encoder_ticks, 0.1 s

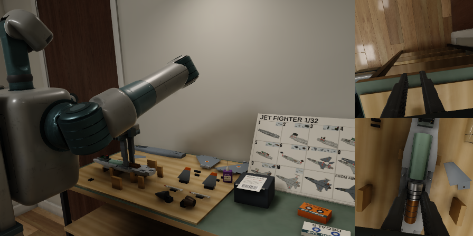R joints 106 6 -112 106 -79 66 5, 494 64 880, 0 0 -100, 100 1 0, 28. L joints 111 72 -119 117 -88 79 -47, 496 434 888, 0 0 -100, 100 0 0, 24. Torso joints 648. Base. Camera -350 -816 1315, 80 57 -20, 57 -82 -6
3257,2111,769,3256,1144,2797,2104,28,3316,2862,698,3377,1048,2951,1516,24,648,0,0,2048

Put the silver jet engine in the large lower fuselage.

3252,2110,766,3255,1139,2794,2106,23,3316,2862,698,3377,1048,2951,1516,24,648,0,0,2048
